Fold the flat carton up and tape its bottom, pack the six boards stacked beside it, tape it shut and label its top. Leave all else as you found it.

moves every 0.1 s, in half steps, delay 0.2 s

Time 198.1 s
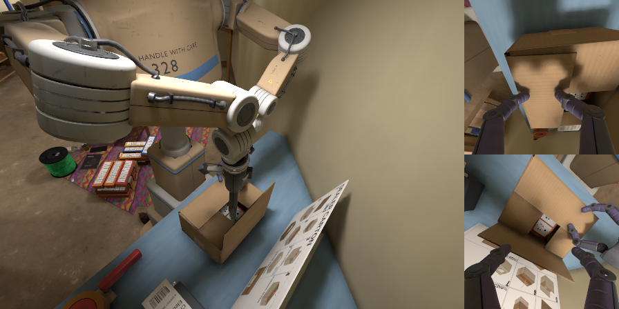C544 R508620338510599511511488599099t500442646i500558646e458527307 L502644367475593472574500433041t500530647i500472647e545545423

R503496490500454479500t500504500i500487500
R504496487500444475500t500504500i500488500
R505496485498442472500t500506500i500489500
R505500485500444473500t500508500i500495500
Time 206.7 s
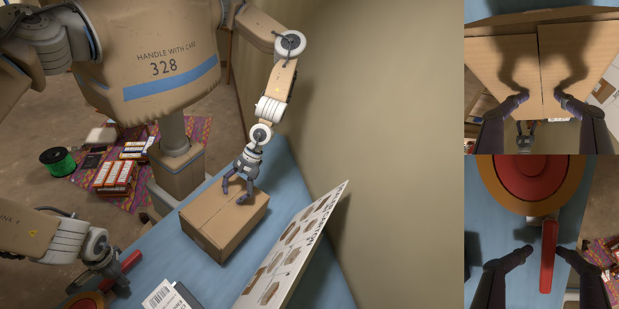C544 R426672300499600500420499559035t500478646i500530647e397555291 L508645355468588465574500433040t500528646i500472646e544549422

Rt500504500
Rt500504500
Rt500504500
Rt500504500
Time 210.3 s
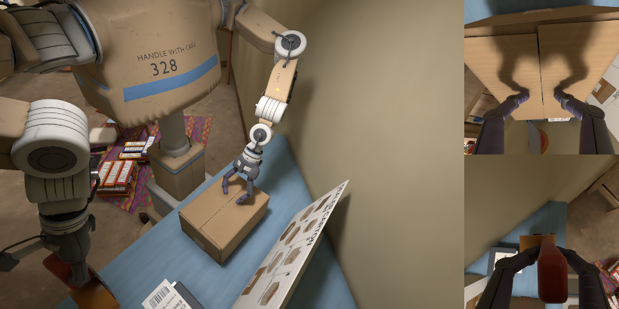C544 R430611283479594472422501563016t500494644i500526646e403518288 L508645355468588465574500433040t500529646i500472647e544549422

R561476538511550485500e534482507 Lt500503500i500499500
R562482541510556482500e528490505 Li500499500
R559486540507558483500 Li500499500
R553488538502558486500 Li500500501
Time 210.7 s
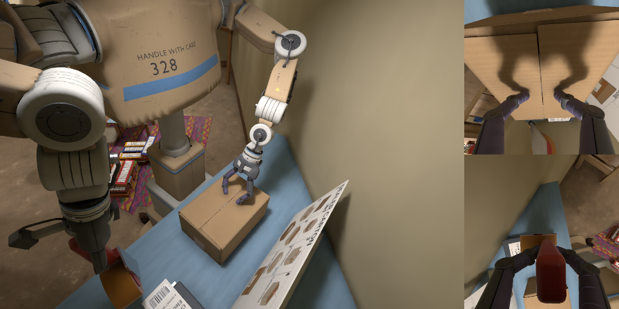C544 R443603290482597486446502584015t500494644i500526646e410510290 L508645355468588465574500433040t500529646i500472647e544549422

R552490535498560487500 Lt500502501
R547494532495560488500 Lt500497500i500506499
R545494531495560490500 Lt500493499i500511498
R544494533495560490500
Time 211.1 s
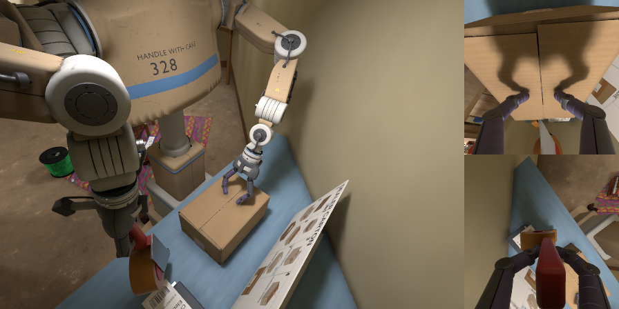C544 R455602298489599495488504599016t500494644i500526646e416509291 L507645355468588465574500433040t500529645i500472646e544549422

R538496539494558492500e539494510 Li500507499
R530498543492556493500 Lt500498500i500501500
R523500545493550496500 Lt500499500i500497501
R515502545494544498500 Lt500500501i500496501
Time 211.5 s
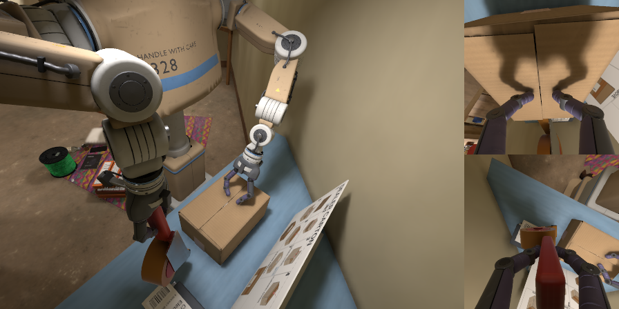C544 R465602304493600495533507594016t500494644i500526646e425509293 L508645354469588464574500433029t500525645i500480645e544549422

R510500535496532499500 Lt500501501i500495502
R505498523496520499500e522492511 Li500494502
R502496513498510499500e514490509
Re505496504 Lt500502500
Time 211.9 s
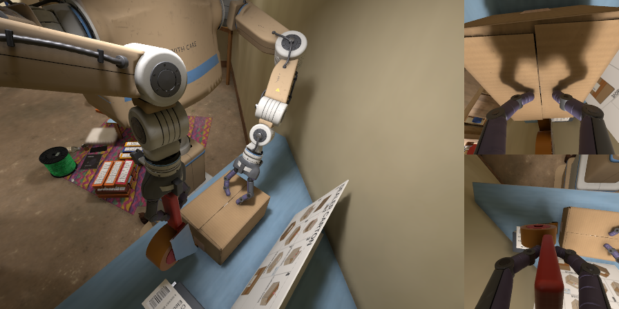C544 R469603313493599492561511578016t500494644i500526646e433510295 L508645354469588464574499433029t500526645i500480645e544549422

Li500494501
hold
R499494504
R501494511501500498500
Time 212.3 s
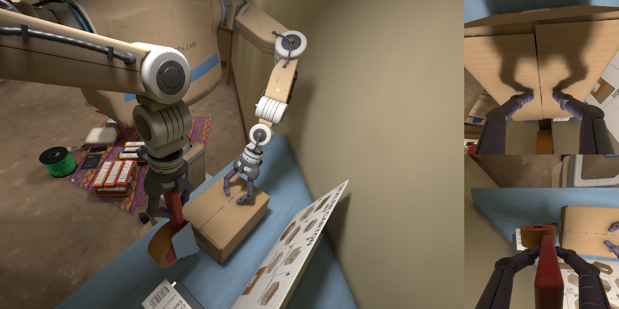C544 R469603314493599492565511575016t500494644i500526646e434508296 L508645354469588464574499433031t500526645i500479645e544549422

R505496518503500497500 L498506508
R510498528504500493500
R514498534506502494500
R520498536506502494500 L498508508
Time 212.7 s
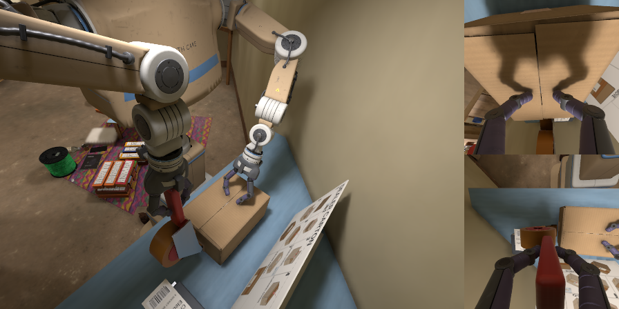C544 R470603316494600493565509576016t500494644i500526646e434508296 L508645354469588464574499433032t500526645i500478645e544549422

R523498533506500494500
R517498524506500496500t500522487i500461482
R513496519506500496500
Lt500502501
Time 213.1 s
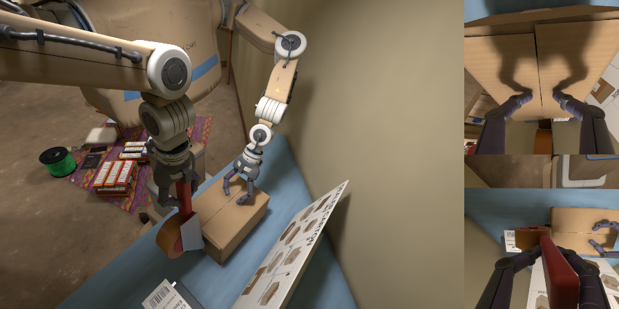C544 R474604322498600498566503575015t500495644i500526646e437510297 L508645354469588464574499433032t500526645i500477645e544549422

hold
Ri500465482
hold
hold
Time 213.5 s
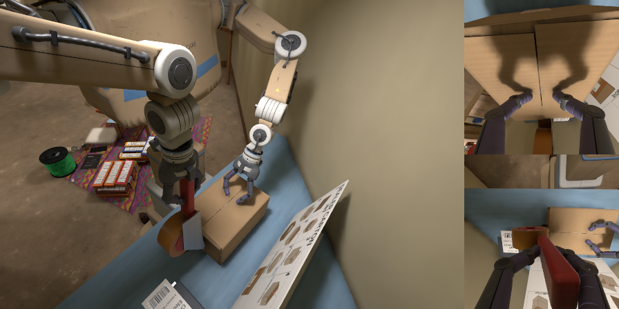C544 R475604324498600498566502575015t500493645i500524646e438510297 L508645354469588464574499433032t500526645i500477645e544549422

R506494508
R509492511
R510486514
R510478516
R506468513
R505460510504498495500
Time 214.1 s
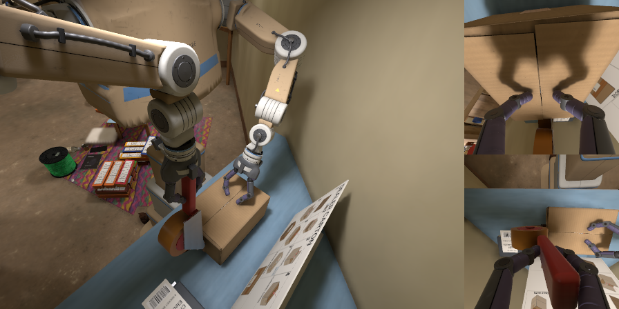C544 R476604325498600498566503575016t500492645i500524646e440510298 L508645354469588464574499433032t500526645i500477645e544549422

R504454508501498498500e489472507
R502452507495500503500e502462520
R501452504491500510500e517456533
R499456502486500512500t500527484e525450546
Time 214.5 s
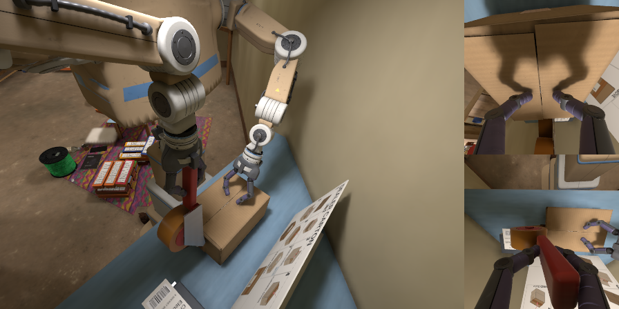C544 R477597326497600496565505575016t500492646i500524646e440504300 L508645354469588464574499433032t500526645i500477645e544549422

R499464502486500512500e525458546
R497476501489500509500e520474536
R497486501t500528483i500467485e512486521 L498508508
Re506496508
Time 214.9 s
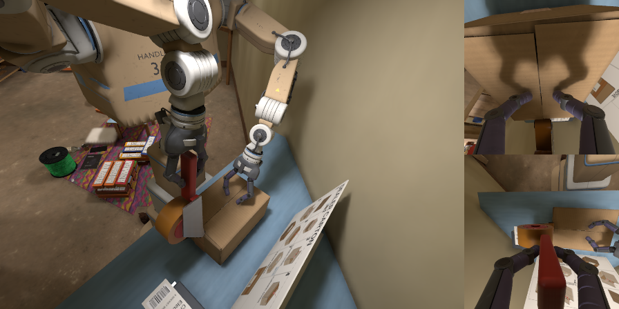C544 R477589326489598487565517574015t500491646i500523645e445495309 L508645354469588464574499433032t500526645i500477645e544550422

hold
hold
R499494504497500501500
hold
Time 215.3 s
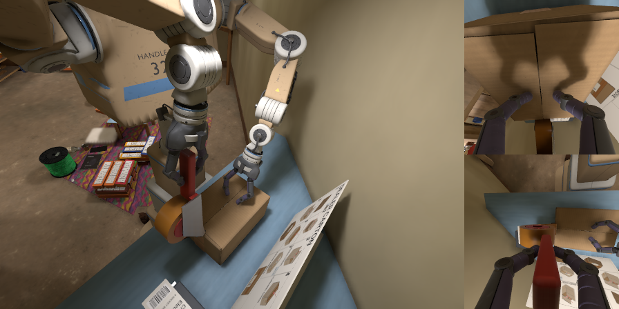C544 R477588325487598484564520574015t500492646i500523645e446493311 L508645354469588464574499433032t500526645i500477645e544550422

R502494507
R506496508
R509498511499500502500
R512500514
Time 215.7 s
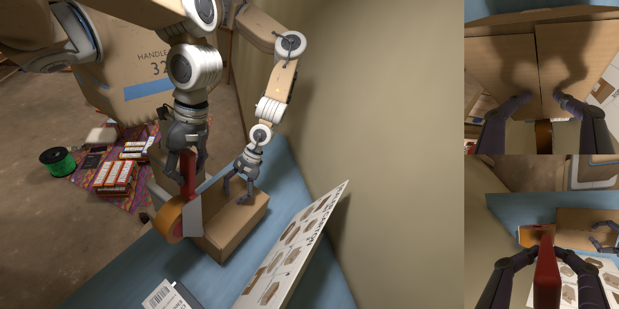C544 R477587326487598484564521574015t500492646i500523645e446493312 L508645354469588464574499433032t500526645i500477645e544550422

R510502514
R507504511
R502502507
R499500504
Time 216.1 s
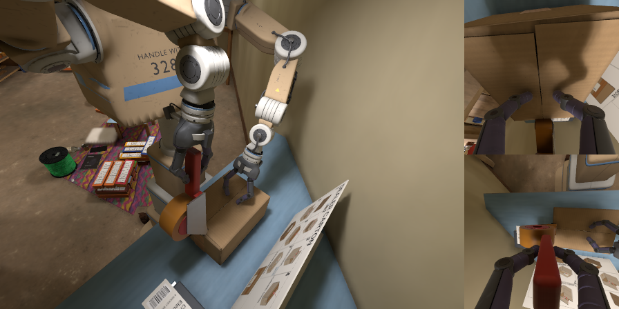C544 R480588328486598484564521574015t500492646i500523645e449494314 L508645354469588464574499433032t500526645i500477645e543550422

hold
hold
R502500507500502500500 L498510508i500495502
R508500513t500528482i500468486 Lt500503501i500494502
R514502521501500498500 Lt500505501i500492502
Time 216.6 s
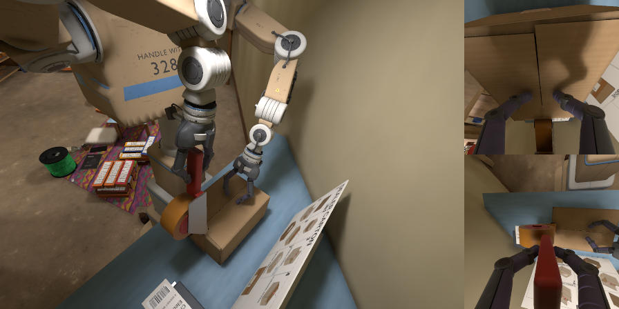C544 R480589328486598484564521574015t500492646i500523645e450494314 L508645354469588464574499433032t500526645i500477645e543550422

R519502527503500499500 L498508508t500506501
R525500533503500497500 Li500490502
R528500536503500497500 Lt500507502i500488502
R530500537503500497500t500526484i500464484 Lt500508502i500487502
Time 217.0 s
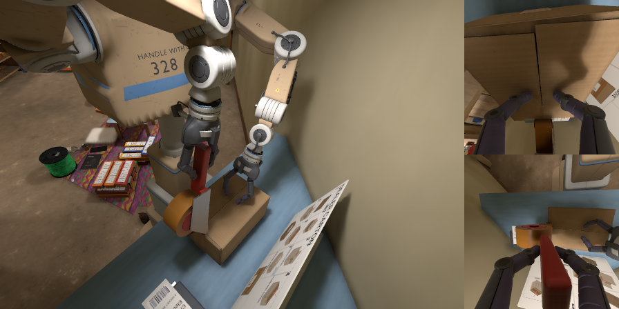C544 R483589331487598485565520574015t500493645i500524645e453495316 L508645354469588464574499433033t500527645i500477645e543550422

R530500537504500495500 Li500486502
R528500536504500495500t500525485 Lt500509502i500487502
R525500533506500496500e515504518 Lt500510503i500488503
R519498525506500496500e509502511 L500506506i500489503
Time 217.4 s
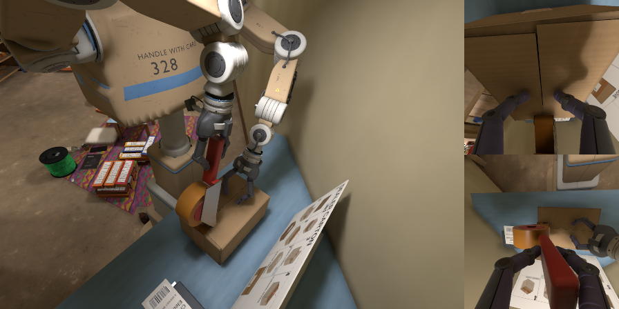C544 R490589340489599487565517574015t500493645i500525646e458496321 L508645355468588464574500433040t500528645i500472645e543550422

R512494516e501500503 L499502508t500510503i500489503
R499482502503500497500e488492492 L501492511t500509501
R487466488503500497500e473480481 L500478515500498500500i500493501
R474450475503496497500t500526483i500465485e458470474 L498460520497498503500t500499499i500500499
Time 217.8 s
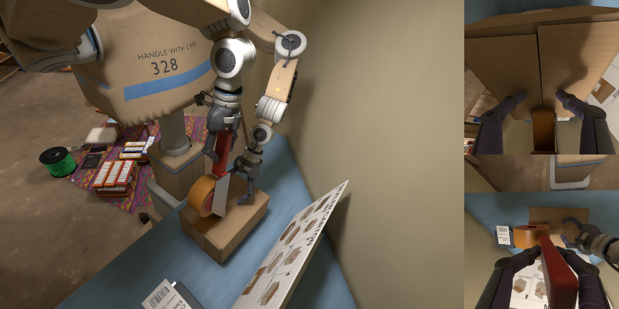C544 R494589345491599490565514574015t500493645i500525646e461496324 L508645355468588464574500433050t500533647i500466647e544549423

R467442464503490499500e447466470 L497452528494498504500t500485497i500519496
R465440457503484499500e440468472 L495454536494496506500t500496499i500504499
R467440452504478499500e435464479 L495460542494496506500t500497499i500504499
R469446452504476499500e436462490 L495464542491496508500
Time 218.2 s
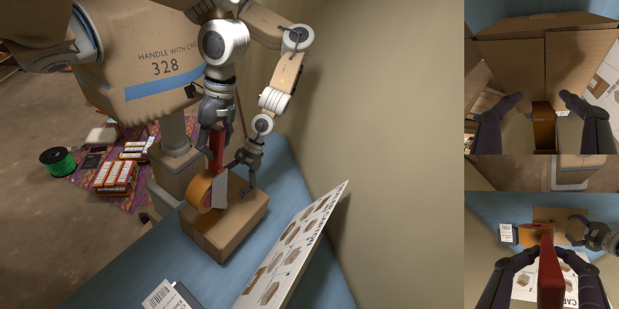C544 R491580339493599493563510577015t500493645i500525645e451490319 L508638359467587462575500434054t500535647i500464647e549545427

R474454458503478499500e447472494 L496470539491498508500
R480466471502484501500e466484493 L497478528494500506500i500501500
R487476481502488501500e482492496 L498484520496500505500
R494486492e494496500
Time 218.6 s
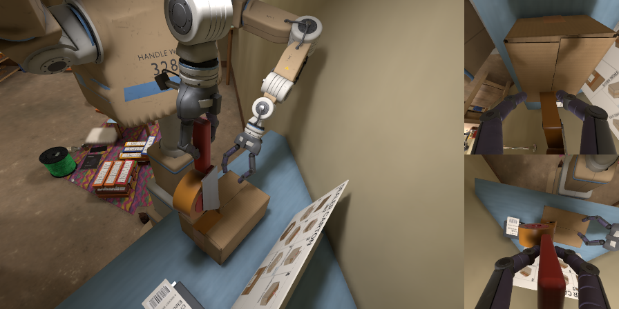C544 R484569329496600495549506587015t500493645i500525645e437483315 L507630367465583456577500437047t500532646i500468646e557542438

Re503498503
hold
L497498503
hold
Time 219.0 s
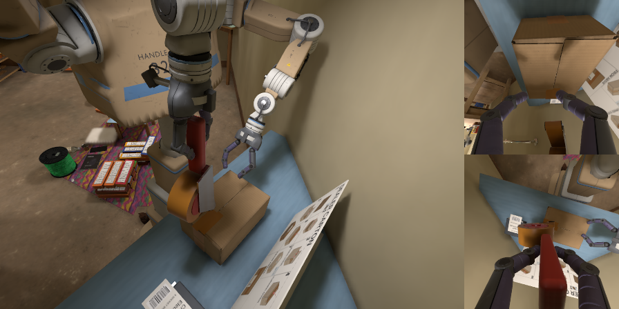C544 R483567326496600496544505589015t500493645i500525645e433482314 L507629370463581455577500437046t500532646i500469646e558541441

hold
R497496503
hold
R497496503
